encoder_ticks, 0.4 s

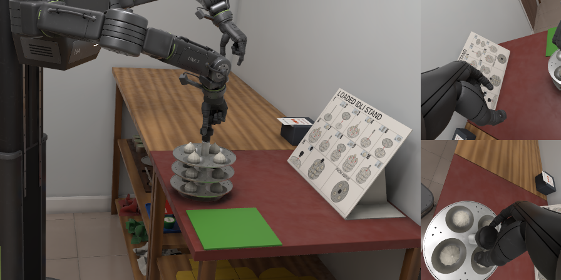R joints 94 24 -111 86 109 -53 -38, 511 -33 191, 2 -26 -97, -5 96 -26, 30, tips 13 10 105, 13 69 105, 5 36 62, -8 34 54, -19 34 48. L joints 115 59 -109 119 75 -61 51, 513 190 350, 0 0 -100, -97 26 0, 25, tips 12 -13 104, 13 -65 105, 5 -37 62, -8 -34 56, -18 -33 50. Torso joints 861. Base. Camera 870 -1511 703, -21 92 -33, 96 26 9
3116,2317,787,3030,3283,1448,1613,30,13,10,105,13,69,105,5,36,62,-8,34,54,-19,34,48,3354,2717,813,3402,2896,1358,2630,25,12,-13,104,13,-65,105,5,-37,62,-8,-34,56,-18,-33,50,861,0,0,2048

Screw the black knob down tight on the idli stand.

3094,2208,798,2863,3418,1181,874,30,13,10,105,13,69,105,5,37,62,-8,34,54,-18,33,50,3352,2718,815,3402,2895,1358,2630,25,12,-13,104,13,-65,105,5,-37,62,-8,-34,55,-17,-33,50,862,0,0,2048
